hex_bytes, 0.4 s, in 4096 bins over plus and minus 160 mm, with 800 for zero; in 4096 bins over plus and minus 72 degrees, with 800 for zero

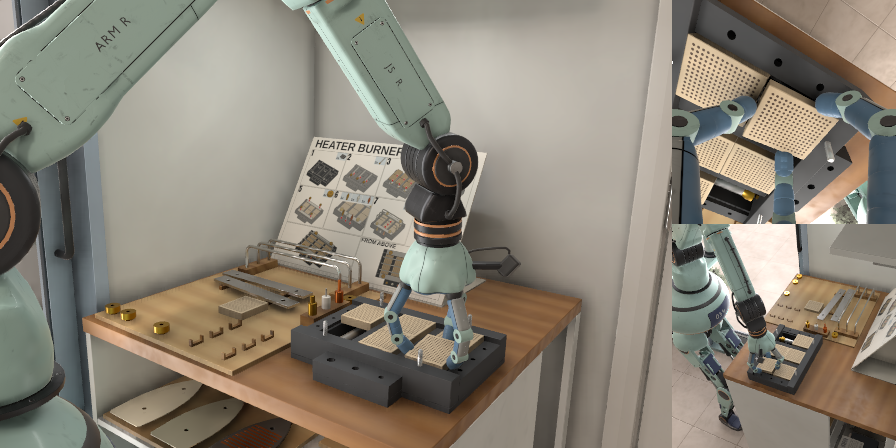R 140 349 764, 6 99 8, -60 10 -79, 57, tips 0 -34 146, 33 19 146, -33 19 146. Base. Camera 405, 0 24 97, 100 -2 0

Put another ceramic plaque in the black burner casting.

8057FF8287F37FD8008F58007C08008DD83882972F82F828800800800
